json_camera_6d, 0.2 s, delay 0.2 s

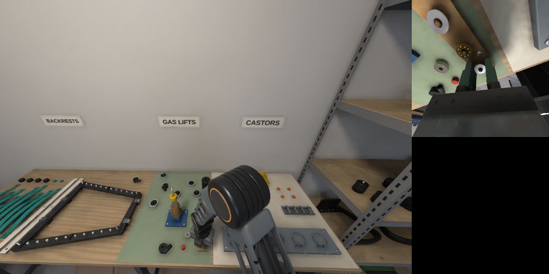R -15 485 635, -1 87 49, 91 20 -35, 21. Base. Camera 766, 0 -87 -49
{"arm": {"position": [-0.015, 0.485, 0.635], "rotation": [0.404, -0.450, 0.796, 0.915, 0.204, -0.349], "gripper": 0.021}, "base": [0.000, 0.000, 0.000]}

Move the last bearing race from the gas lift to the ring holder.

{"arm": {"position": [-0.016, 0.485, 0.635], "rotation": [0.404, -0.450, 0.797, 0.915, 0.204, -0.349], "gripper": 0.033}, "base": [0.000, 0.000, 0.000]}
